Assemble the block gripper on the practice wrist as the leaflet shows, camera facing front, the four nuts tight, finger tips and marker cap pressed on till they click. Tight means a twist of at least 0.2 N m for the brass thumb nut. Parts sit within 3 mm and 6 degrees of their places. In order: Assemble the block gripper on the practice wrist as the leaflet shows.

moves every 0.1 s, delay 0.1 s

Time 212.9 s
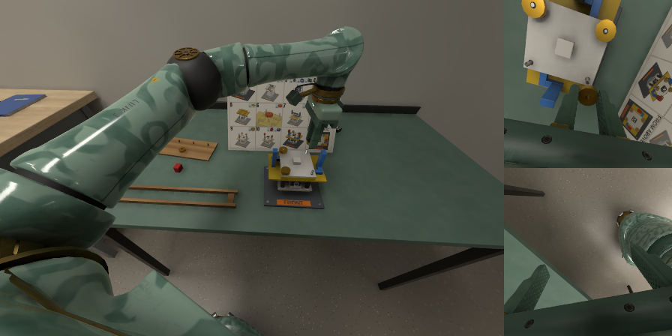C545 R610567247500600500448500415110e628535181 L546578348499600500493500600024e477527325 E529546

hold
L499499500
L499500500
L495505499
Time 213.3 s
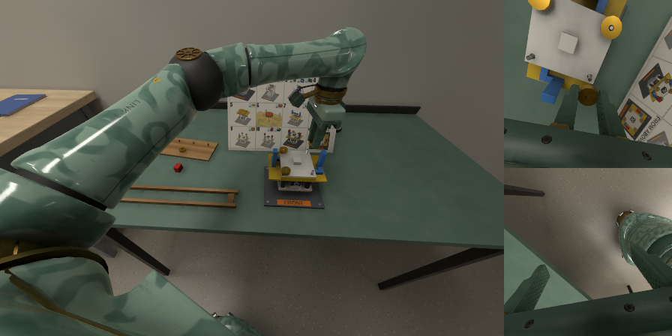C545 R610566247500600500448500415110e628535181 L546578348500600500492500600024e477527325 E529546

L490510499
L492510499
L496506500
L500504499
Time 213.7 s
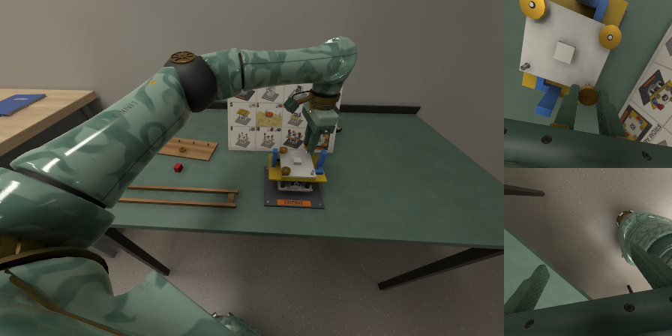C545 R610566247500600500448500415110e629535180 L543582348500600500492500600024e474529327 E529546

L500505499
L500507500
L500509500500504500500
L500505500500524500500
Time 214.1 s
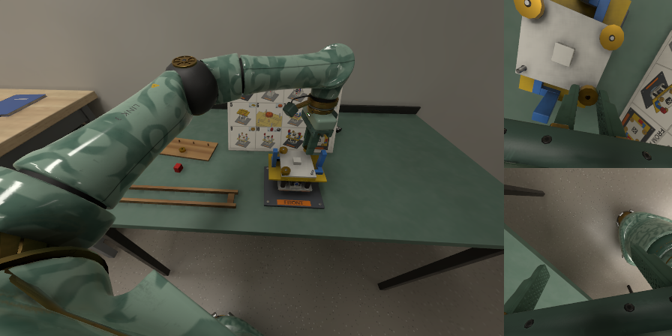C545 R610566247500600500448500415110e629535180 L543585348500600500495500600025e474531327 E529546

L500502500500545500500e501510501
L500501500500555500500
L500501500500554499500
L500501500500534499500
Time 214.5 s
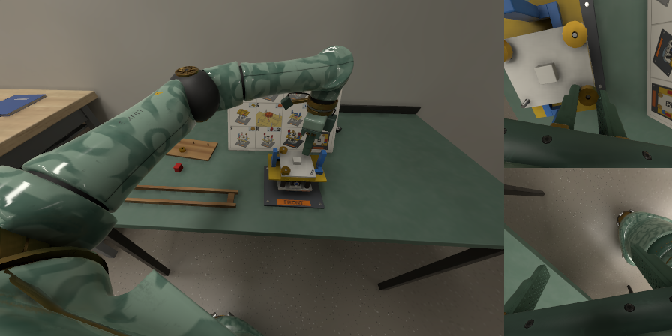C545 R610566247500600500448500415110e629535181 L543585348500600499562501579024e474535328 E529546

L500501500500513500500
hold
hold
L500501500500500500510
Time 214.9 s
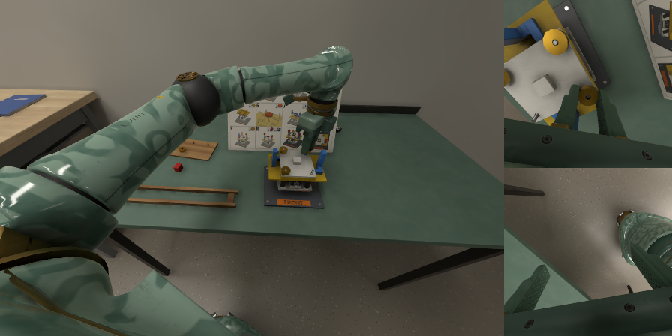C545 R610566247500600500448500415110e629535181 L543585348500600499570501571024e474536328 E529546

L500501500500500500507
hold
hold
L500499500500500500515
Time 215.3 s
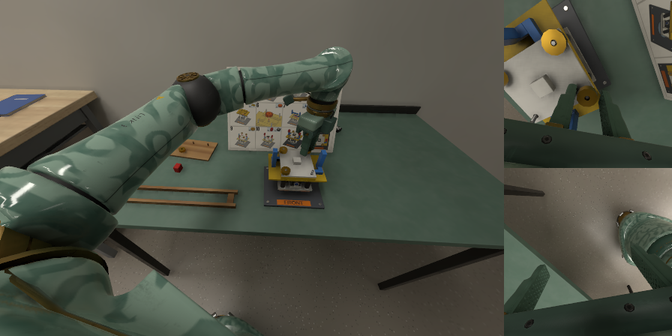C545 R610566247500600500448500415110e629535180 L543586348499600499570501571031e474536328 E529546

L504500504
L506501508501500500500
L500500510
L493499511
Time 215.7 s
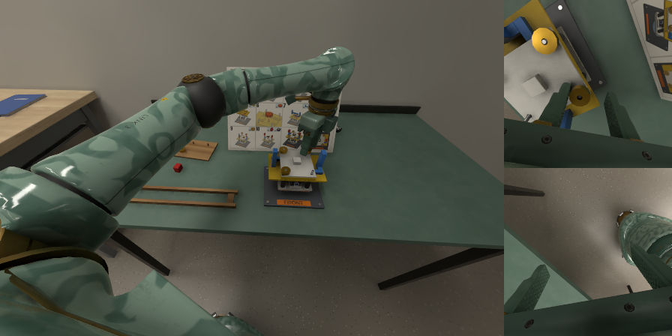C545 R610566247500600500448500415110e628535181 L544586350499600499570501571047e477537327 E529546

L493499513
L498500513
L506500514
L512500513
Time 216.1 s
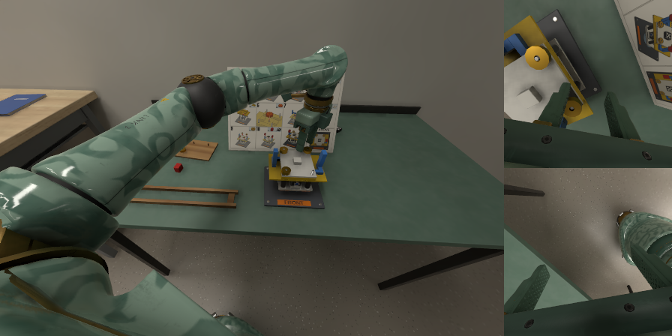C545 R610566247500600500448500415110e629535181 L544586356499600500570501571046e479537326 E529546

L513500507
L513499501
L518499489
L522499479
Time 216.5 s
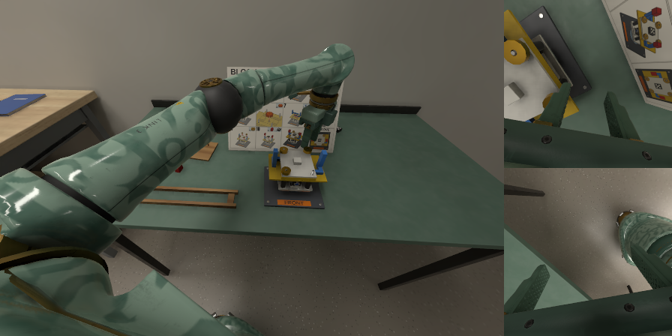C545 R610566246500600500448500415110e629535180 L549586358499600500570501571044e487537321 E529546

L517499476
L505499482
L493499486
L487500487e478497512
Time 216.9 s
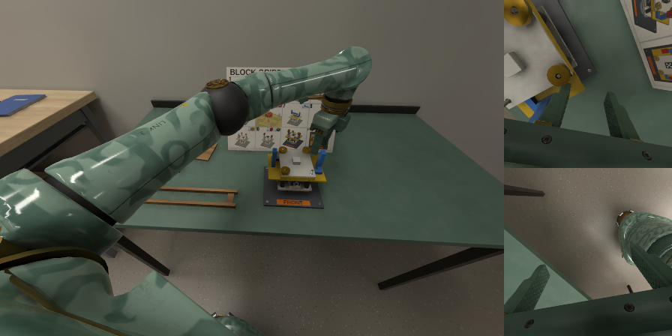C545 R610566247500600500448500415110e628535181 L553586351500600501570500571046e488537321 E529546

L486500491
L485499498
L481499510
L478500520
